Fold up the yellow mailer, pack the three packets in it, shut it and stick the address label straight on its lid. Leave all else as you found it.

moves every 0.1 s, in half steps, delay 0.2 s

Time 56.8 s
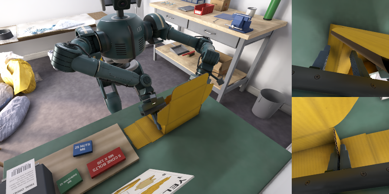C542 R514642356535574442415500447002e431564374 L550633388472591469422459452047e585601477

L506514488489492461500
L509518488487492462500
L511516487484494462500
L511512487483496463500
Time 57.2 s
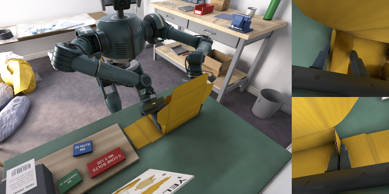C542 R514642356535574442415500447002e431564374 L551636386502593463416481449048e584598473

L511508487479498465500
L511506487477498469500
L508506491483498480500
L506502495493500490500
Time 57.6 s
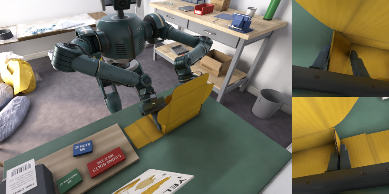C542 R515642356536574443415500447002e431564374 L552638383527583451415496447048e583598471

L503502498
hold
hold
L504500505500496500492
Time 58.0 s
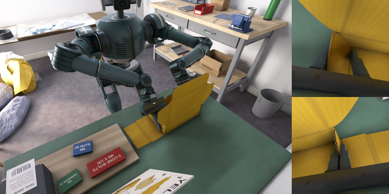C542 R515642357536574443415500447002e431564374 L553639382535576444415500447047e583599471

L506500511500494500490
L509502513500496500460
L510502510
L509504508500500500476
L506504505
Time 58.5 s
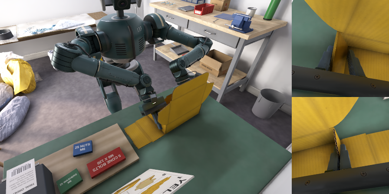C542 R515642357537574443416500446002e431564374 L554639383536575445416500445031e583599472

L502506503
L497508500
L497516500
L497524500
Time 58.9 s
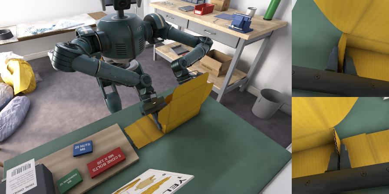C542 R515642357536574443416500446002e431564374 L556639385536575445417499445011e584600474

L497534500503502500492
L497542500
L496546498506502501504
L496552498
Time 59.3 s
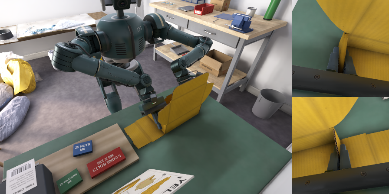C542 R515642357536574443415500447002e431564374 L556639385537574444417500445009e584600475

L496552498505502504500
L497550500505502504510
hold
L499538498
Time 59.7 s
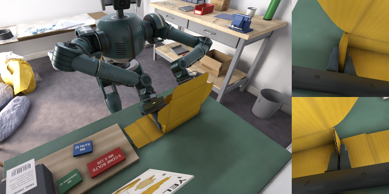C542 R515642357536574443415500447002e431565374 L556640385537574444417500444009e584600474

hold
hold
L502534496496500495491
hold
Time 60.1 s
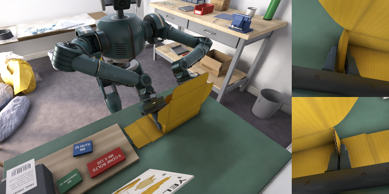C542 R515642357536574443415500447002e431565374 L556642385534577446416499445019e584601474

hold
hold
hold
hold
